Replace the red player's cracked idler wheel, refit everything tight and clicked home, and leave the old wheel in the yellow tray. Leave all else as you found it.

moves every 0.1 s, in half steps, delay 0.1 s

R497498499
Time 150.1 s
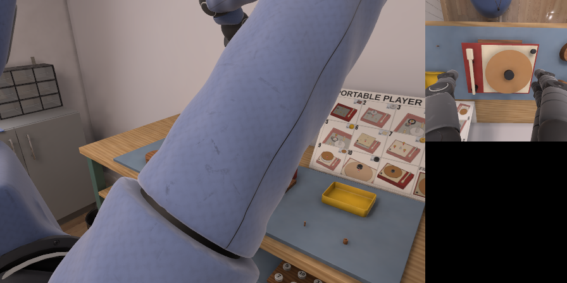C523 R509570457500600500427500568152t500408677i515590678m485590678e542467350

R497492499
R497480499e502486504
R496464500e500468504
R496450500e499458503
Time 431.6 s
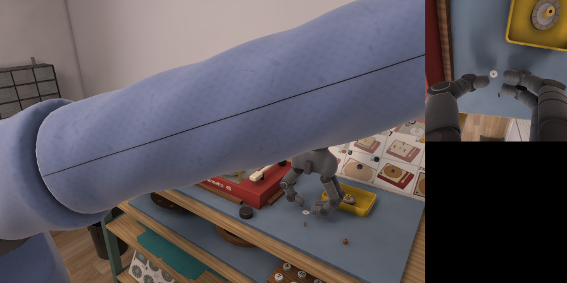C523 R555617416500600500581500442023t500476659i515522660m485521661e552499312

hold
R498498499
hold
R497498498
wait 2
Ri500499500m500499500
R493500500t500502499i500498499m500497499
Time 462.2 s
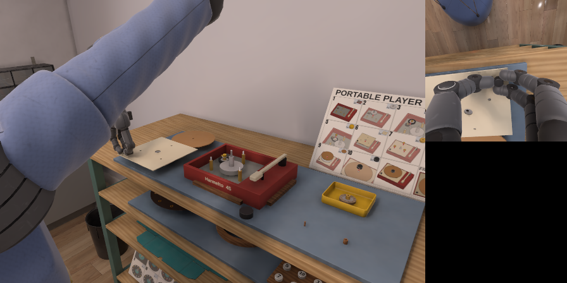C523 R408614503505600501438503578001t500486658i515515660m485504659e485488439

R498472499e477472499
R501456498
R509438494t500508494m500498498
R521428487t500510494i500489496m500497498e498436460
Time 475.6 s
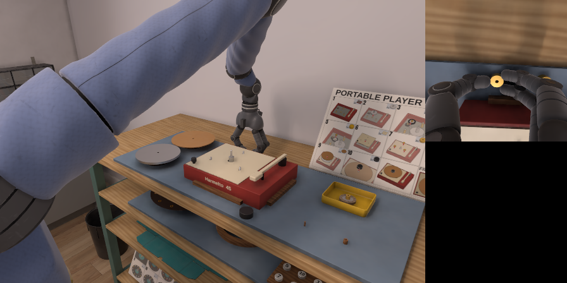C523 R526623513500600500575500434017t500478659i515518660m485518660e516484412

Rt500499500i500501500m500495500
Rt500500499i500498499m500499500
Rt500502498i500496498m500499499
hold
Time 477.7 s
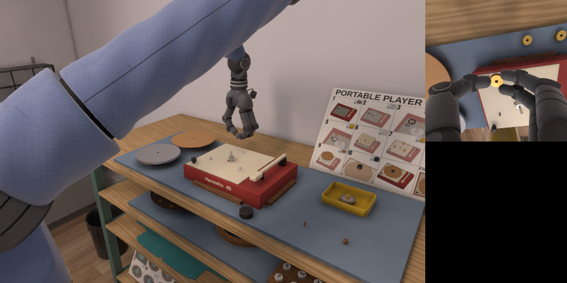C523 R513598500500600501557501418014t500479658i515516661m485516660e525479395

R414494420499546502500e526500455
R417502422499544502500e516492462
R421510427497540501500e512494472
R440522443496532502500e513510485
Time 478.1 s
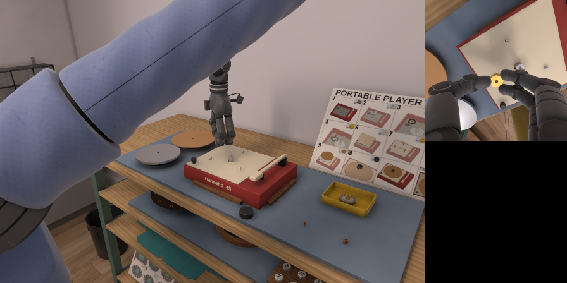C523 R496598483501600501528501404014t500479658i515516661m485516660e530477384

R465534469498518503500
R485530487499508502500
R493514496
hold
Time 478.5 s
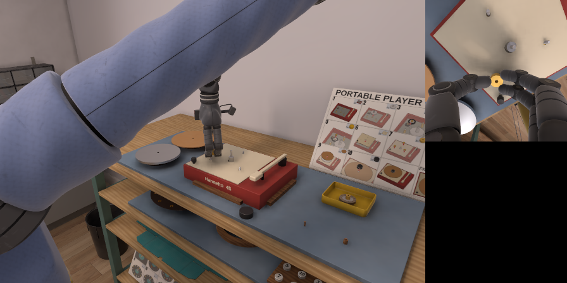C523 R490604477500600501515501401014t500479658i515516661m485516660e532479382

hold
hold
hold
R497498501
R496500499
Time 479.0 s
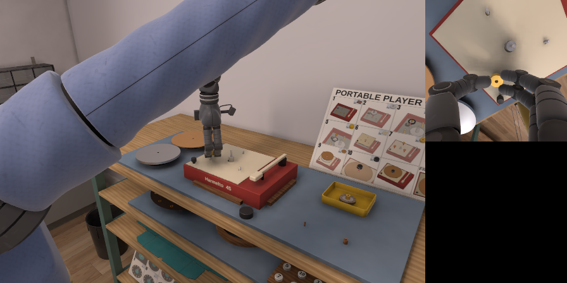C523 R490604477500600500516500401014t500479658i515516661m485516660e532479382

R494504501
R494504501
R494504501
R496504499
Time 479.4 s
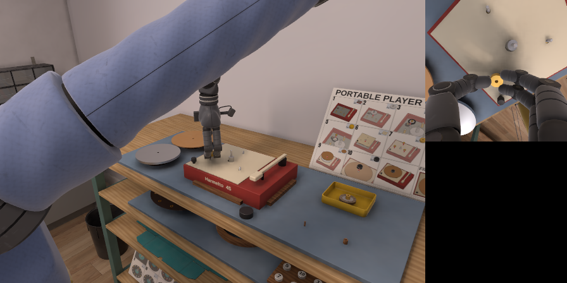C523 R489605477500600500516500401014t500479658i515516661m485516660e533480383

R497504498
R498502499
R497502501
hold
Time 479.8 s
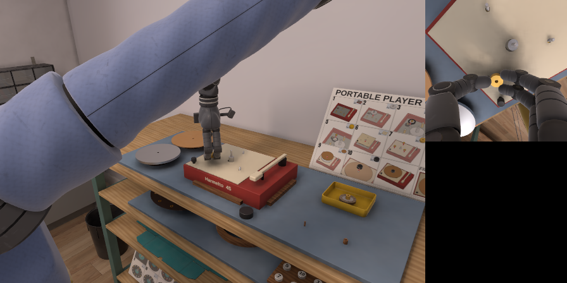C523 R489606477500600500516500401014t500479658i515516661m485516660e533481383

hold
R496498499
R497498498
R498500499
hold
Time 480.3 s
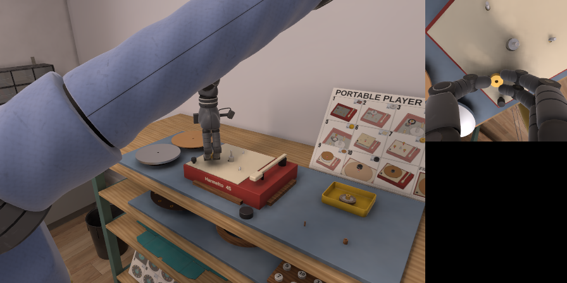C523 R489607477500600500516500401014t500479658i515516661m485516660e533481384

hold
R499500502t500503500
R497502501
R497504501t500504499m500495498
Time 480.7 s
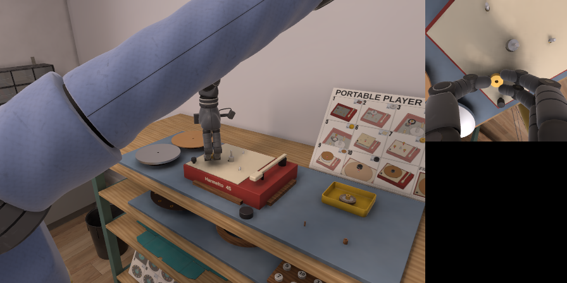C523 R489607477500600500516500401014t500479659i515516660m485516660e533481384

R497504501m500496498
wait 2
Rt500503499i500495498m500497499
Rt500501500i500499500m500499500
Rt500499500i500501500m500501500
Rt500497500i500502500m500502500
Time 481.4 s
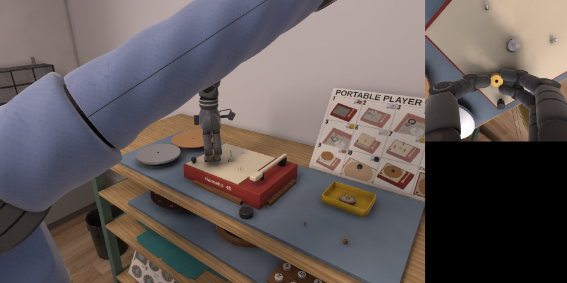C523 R489608477500600500516500401015t500479659i515517661m485516660e533482384

Rt500496500i500504500m500504500
Rt500495500i500506500m500506500
Rt500496499i500508499m500508499
Rt500498499i500505499
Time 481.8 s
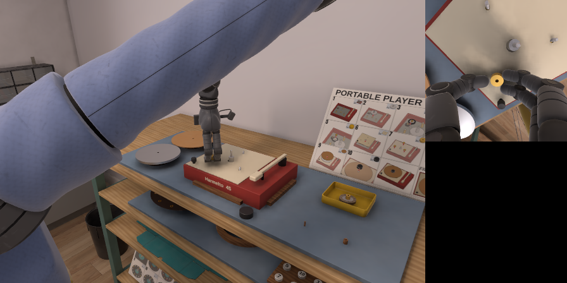C523 R489608477500600500516500401024t500474659i515522661m485520660e533482384

Rm500503500
hold
hold
R496492499
R496486499
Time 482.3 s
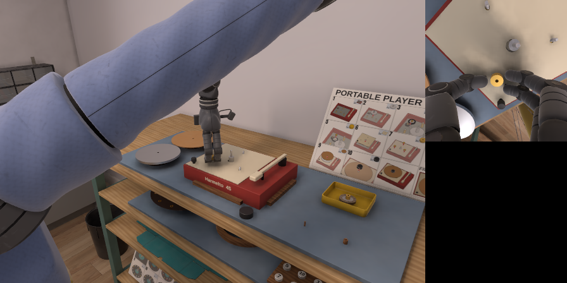C523 R489608477500600500516500401030t500473658i515525660m485525660e533482384

R497478501
R500470500
R504458501500498500500
R516452501500494500500e492474483
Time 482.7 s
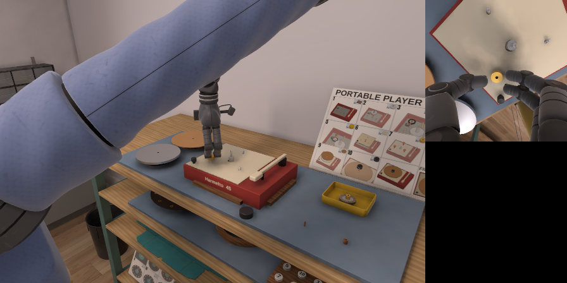C523 R490603477500600500516500401030t500473658i515525660m485525660e533480383

R545456504500486500500
R575466507500478500500
R595482509500474500500
R603494509498470499500
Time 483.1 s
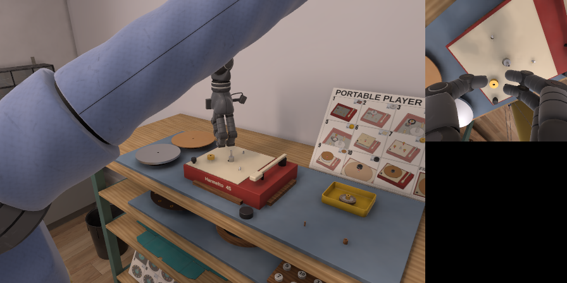C523 R502595478500600501528501404030t500473658i515525660m485525660e532475377

R604498510498470499500
R601498511501470498500e503500495
R604498510501470498500
R605500508501470498500
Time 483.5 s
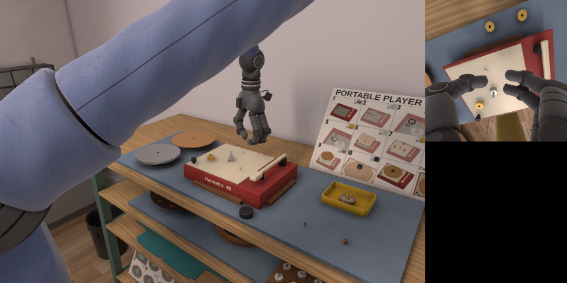C523 R525595480499600500549500413030t500473658i515525660m485525660e533475375

R604508510501470498500e514530507
R601518511501470498500e521546512
R594536508501472498500
R582552507501476496500e522558522
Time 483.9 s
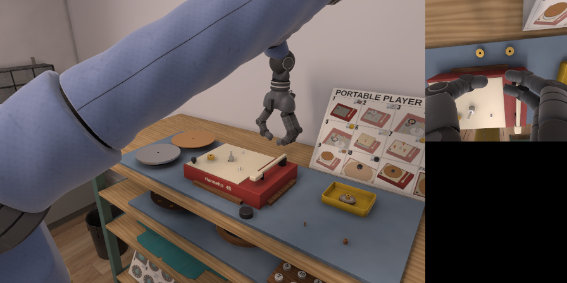C523 R548598483498600500567501426030t500473658i515525660m485525660e536480376

R558566508501482496500e525570520
R535572505501490498500
R515562503501496498500
R503542499501498498500
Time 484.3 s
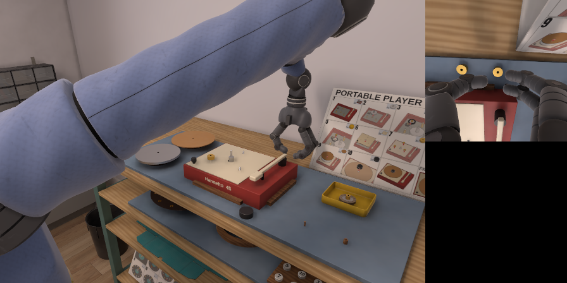C523 R560613484499600499575500434030t500473658i515525660m485525660e540492379

R496520499
R496502499
hold
hold
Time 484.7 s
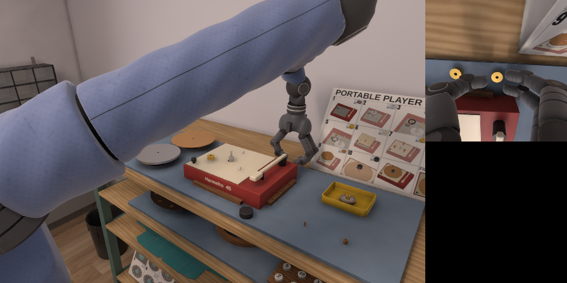C523 R560617484500600500575500434030t500473658i515525660m485525660e541495380

R497510498
R494522494
R495524497
R497518498e509528504
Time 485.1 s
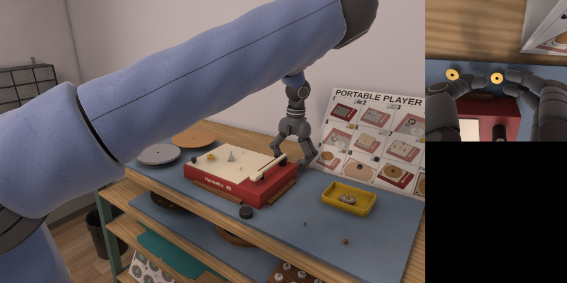C523 R560620483499600500575500434030t500473658i515525660m485525660e542496380

Re508522503
R498500499
hold
hold
Rt500506500i500495500m500495500
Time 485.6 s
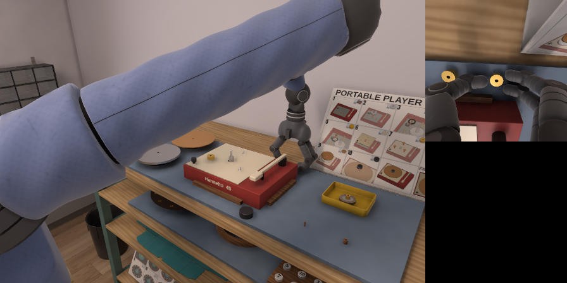C523 R560622483500600500575500434030t500473658i515525660m485525660e543499380

hold
Ri500495500m500495500
Rt500503500i500495500m500495500
Rt500502500i500495500m500495500
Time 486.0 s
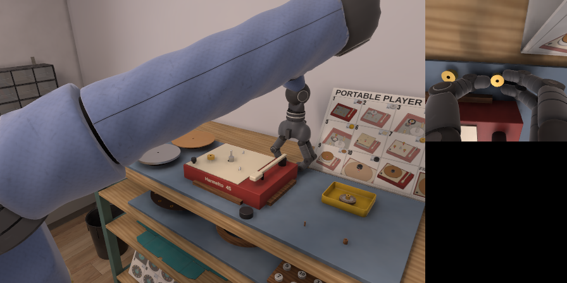C523 R560623483500600500575500434019t500479658i515521660m485520660e543499380

Rt500498500i500499500m500495500
Rm500495500
Rt500500499i500499500m500499500
Rt500503499i500497499m500500499
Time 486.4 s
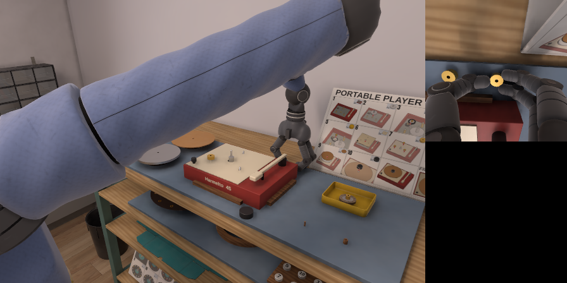C523 R560622483500600500575500434018t500477659i515519660m485515661e543499380

Rt500505498i500496498m500499498
Rt500503499i500498499m500500499
Rt500503499i500497499m500499499
Rm500498500
